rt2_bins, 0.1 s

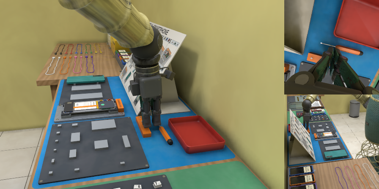R 805 -103 29, 11 0 -99, -6 -100 0, 3. Camera 603 -649 359, 28 88 -39, 96 -29 2

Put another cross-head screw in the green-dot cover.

0 127 129 133 128 129 130 254
